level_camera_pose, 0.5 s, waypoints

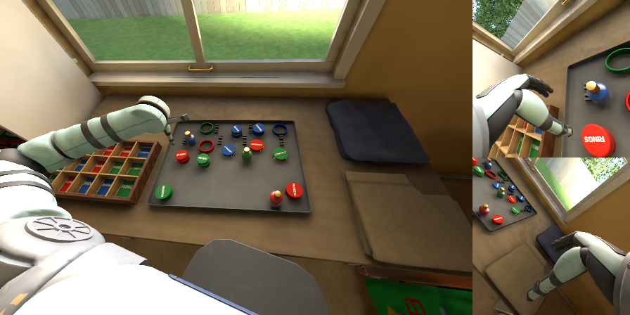R 414 207 10, 0 100 -1, -7 1 100, 81, tips 13 -10 103, 18 89 104, 3 90 105. L -279 436 400, -4 100 2, 57 4 -82, 69, tips 12 2 105, 18 -80 106, 4 -80 105. Camera 549, -5 83 55, 100 6 0
R604552253500600499493501600081t500500500i500500500m500500500 L430609350496600502557504418069t500500500i500500500m500500500

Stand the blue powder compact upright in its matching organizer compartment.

R604552252500600499493501600081 L480612348500600500503500400069
